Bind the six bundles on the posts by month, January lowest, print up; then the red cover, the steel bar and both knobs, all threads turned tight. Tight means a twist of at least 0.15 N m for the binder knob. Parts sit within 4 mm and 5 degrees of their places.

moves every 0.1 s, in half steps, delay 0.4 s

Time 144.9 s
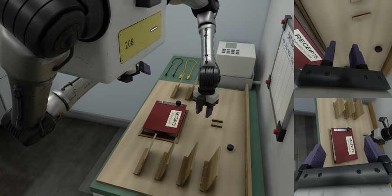C531 R490612479555555563582453469094e418600384 L560658469501600501580500440036e561554528

L530504455498410499500
L530506455498410499500e502536476
L529506456500412500500
L529506456500412500500
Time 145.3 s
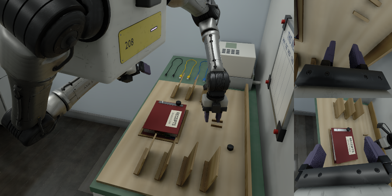C531 R490612479555555563582453469094e418600384 L567659459500600501600500503036e561561524

L526506459500410500500
L524506462501412498500
L524508465501412498500
L522508467498412499500
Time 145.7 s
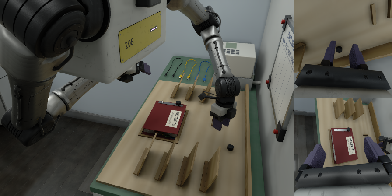C531 R490612479555555563582453469094e418600384 L573660449500600501576500565036e561570519

L519508471498416499500
L515508479500424500500
L509506486500442500500
L504504495501462498500e492510494
